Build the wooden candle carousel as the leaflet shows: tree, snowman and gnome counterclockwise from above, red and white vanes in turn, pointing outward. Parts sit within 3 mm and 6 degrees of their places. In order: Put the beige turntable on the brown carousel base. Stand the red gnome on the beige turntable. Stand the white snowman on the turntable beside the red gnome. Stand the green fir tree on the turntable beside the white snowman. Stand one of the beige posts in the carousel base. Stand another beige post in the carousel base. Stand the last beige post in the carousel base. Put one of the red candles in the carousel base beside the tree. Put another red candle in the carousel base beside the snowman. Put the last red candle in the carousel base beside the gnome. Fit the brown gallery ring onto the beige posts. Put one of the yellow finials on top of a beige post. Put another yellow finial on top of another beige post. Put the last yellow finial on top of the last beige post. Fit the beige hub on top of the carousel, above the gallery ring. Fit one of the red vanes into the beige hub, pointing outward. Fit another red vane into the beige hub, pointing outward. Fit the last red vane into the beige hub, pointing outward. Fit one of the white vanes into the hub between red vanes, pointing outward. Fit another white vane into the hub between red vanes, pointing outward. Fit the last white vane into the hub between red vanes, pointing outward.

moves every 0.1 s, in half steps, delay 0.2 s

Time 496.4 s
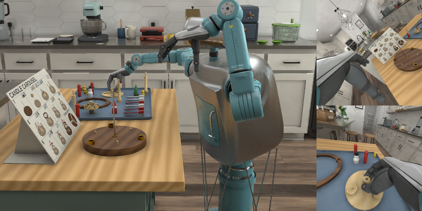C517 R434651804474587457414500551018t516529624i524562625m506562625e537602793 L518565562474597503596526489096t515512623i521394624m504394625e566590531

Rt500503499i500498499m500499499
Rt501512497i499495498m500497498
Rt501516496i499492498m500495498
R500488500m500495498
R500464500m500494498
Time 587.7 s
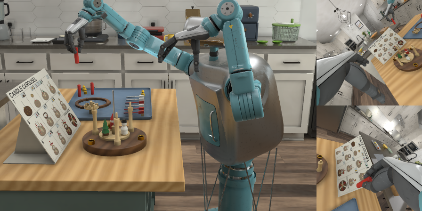C517 R413574675500600500424500436009t515534624i524557626m506559626e477567727 L518565562475597503596526488096t515512623i521394624m504394625e567590531

R538534379498482499500
R540534380500482500500e497510439
R541534378500482500500e503508433
R541534378498484499500e505506425
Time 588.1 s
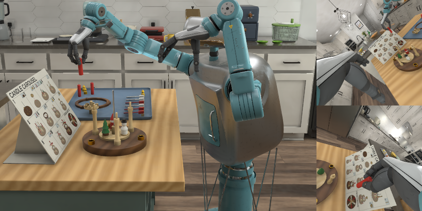C517 R422582648500600500432500426009t515534624i524557626m506559626e475570717 L518565562474597503596526488096t515512623i521394624m504394625e566590531

R540534380498486499500
R538540384499486502500
R536556392499486502500
R528580413500488500500
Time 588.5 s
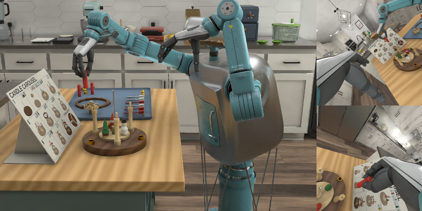C517 R432590620500600500443500418009t515534624i524557626m506559626e477573696 L518565562474597503596526488096t515512623i521394624m504394625e566590531

R517604445500490500500
R507614474e478558515
R502608492497496501500e475554528
R501594498
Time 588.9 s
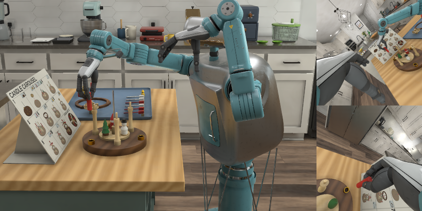C517 R436608607500600501449501414009t515534624i524557626m506559626e477580689 L518566562474597503596526488096t515512623i521394624m504394625e566590531

R499580502500500500500
R499562502
R502544501
R500528500
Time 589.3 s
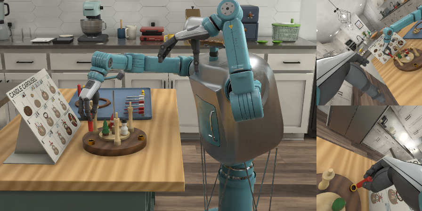C517 R436627606500600500449500414009t515534624i524557626m506559626e473591694 L518565562474597503596526488096t515512623i521394624m504394625e566590531

R500514500
hold
hold
hold
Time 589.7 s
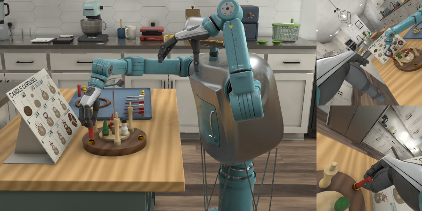C517 R437632606500600500449500414009t515534624i524557626m506559626e472595695 L518565562474597503596526488096t515512623i521394624m504394625e566590531

R499500502497500501500
R500504504494500503500
R500508504493500505500
R502508501
R500508500t500512496i499493497m500493496
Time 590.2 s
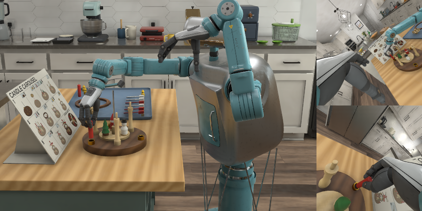C517 R436633607498600497449497414009t515534624i524557626m506559626e472596697 L518565562474597503596526488096t515512623i521394624m504394625e566590531

R500510500
R500510500
R502510501
R502510501
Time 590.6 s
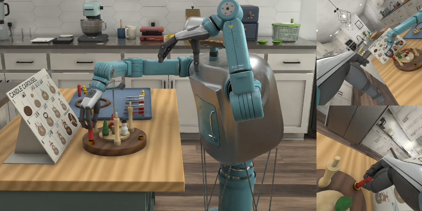C517 R436635607497600496449495414009t514534624i524556625m506559625e471597698 L518565562474597503596526488096t515512623i521394624m504394625e566590531

R500510500
R500510500
R500510500
R500508500
